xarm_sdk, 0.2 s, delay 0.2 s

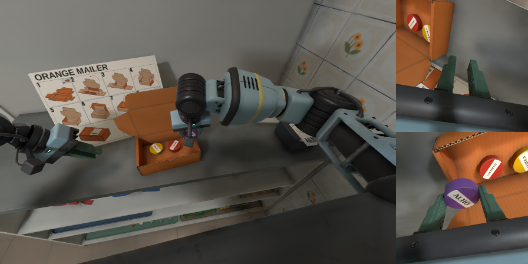R 510 -62 111, 30 -1 -95, 1 100 0, 50. L 483 247 115, 17 -52 -84, -7 84 -53, 20. Base. Head -12 48. Camera 163 -16 506, 65 -14 -75, -21 -98 0
right.set_servo_cartesian([509.8, -61.8, 110.8, -179.8, 17.4, 179.7])
right.set_gripper_position(388)
left.set_servo_cartesian([483.2, 247.4, 115.2, -147.5, 6.3, -171.4])
left.set_gripper_position(155)
base.move(0.0, 0.0, 0.0)
head.move(-11.9, 48.3)

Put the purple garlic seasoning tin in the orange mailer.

right.set_servo_cartesian([485.8, 35.3, 106.5, -179.7, 17.3, 183.9])
right.set_gripper_position(296)
left.set_servo_cartesian([483.0, 247.3, 114.7, -147.5, 6.3, -171.4])
base.move(-0.2, 0.0, 0.0)
